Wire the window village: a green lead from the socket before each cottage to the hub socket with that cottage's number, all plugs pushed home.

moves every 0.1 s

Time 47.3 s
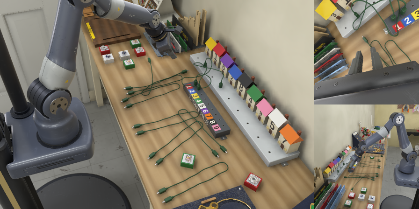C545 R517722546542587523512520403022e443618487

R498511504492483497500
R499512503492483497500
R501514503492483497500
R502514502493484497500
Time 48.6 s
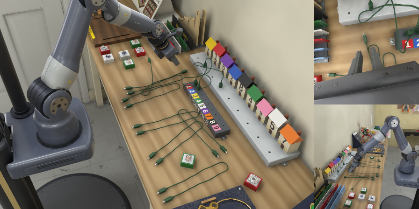C545 R520734549544586525550499414022e450624494

R511511506505501492500
R511511505504501492500
R510510505504501492500
R509510504504501493500
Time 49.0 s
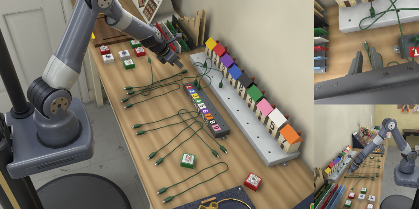C545 R524740552554579529549499413022e453628498

R508510504504501494500
R508509504503501494500
R508509504503501494500
R507509505504501495500
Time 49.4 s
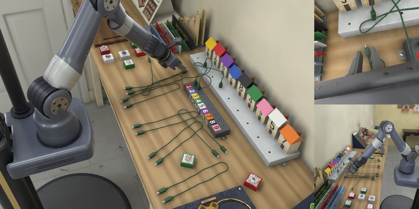C545 R527745554560573532548499412022e457632502

R506511505503500496500
R505511503502500497500
R503511501
R502509500
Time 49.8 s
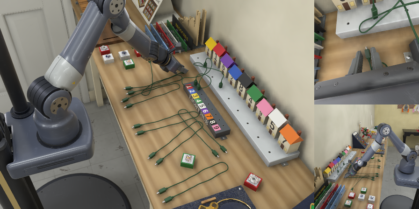C545 R530750556563570534548500412022e460637505

hold
hold
hold
R499500499
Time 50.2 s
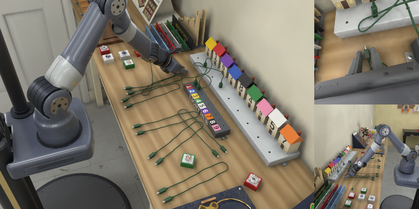C545 R530751556563570534547500412022e461638506

R499502499
hold
hold
R500501499
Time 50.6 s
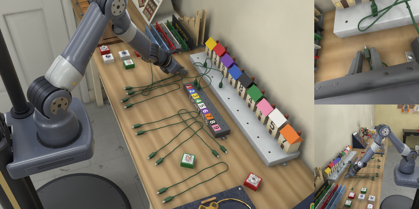C545 R530752556563569534547500412021e461638506

R500502499
R500503499
hold
hold
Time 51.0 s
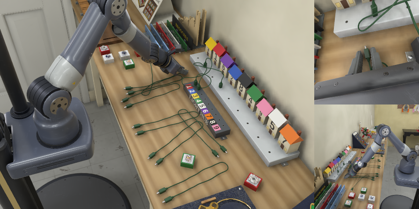C545 R530752556564569534547500412021e461639506

R500503499500500500478
hold
hold
hold
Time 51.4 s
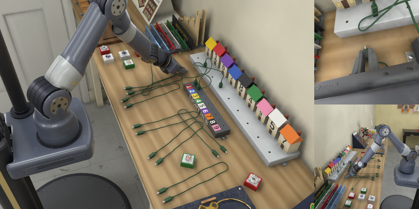C545 R530752556564569534548500412011e461639506

R500495499501501501500
R501482499502503502500
R502472499505506504500
R501473500509509506500
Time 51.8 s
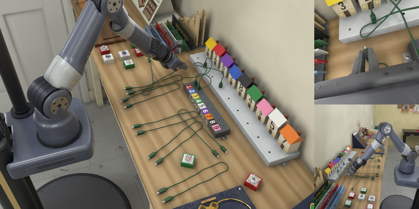C545 R530744556563570534542507409010e458635503

R502478501512511507500
R503483501513512507500
R502486501513513507500
R502488501512513507500
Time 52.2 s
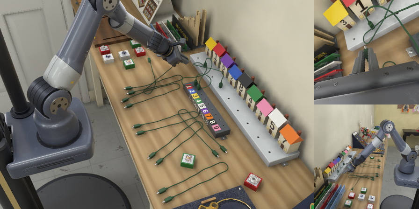C545 R531737557562570535522528407010e456631500

R502489501512512507500
R502489501512512507500
R502489501512512508500
R502490502512512508500
